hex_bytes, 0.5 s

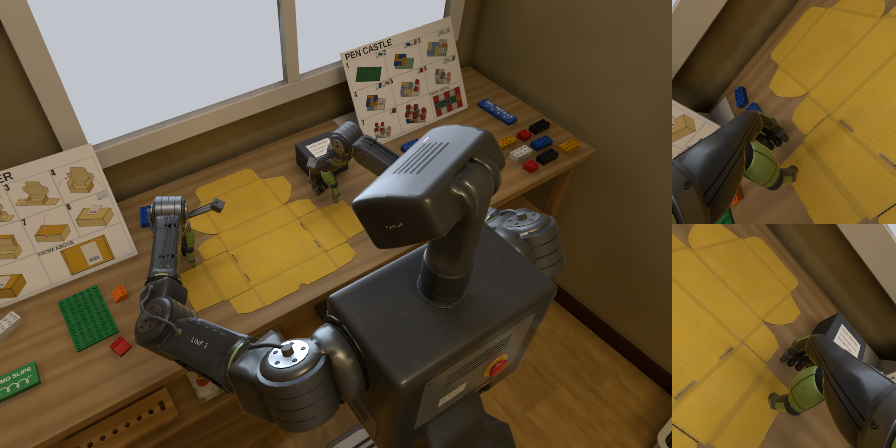R -25 1025 1056, 16 97 -18, -66 24 71, 52, tips 15 15 125, 21 81 125, 4 83 125, -12 82 122, -27 83 110. L -359 1028 843, 8 97 -23, 38 -24 -89, 39, tips 15 -20 124, 21 -74 125, 4 -74 125, -12 -75 122, -28 -77 109. Base. Camera 1082, 0 73 68, 100 0 0

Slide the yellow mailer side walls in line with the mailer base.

8008558C48008008009497F97EC8038007D680080179D8018017BE8008017CC8018057D68C1800800800963800800800800800800800800800800800800800800800800800800
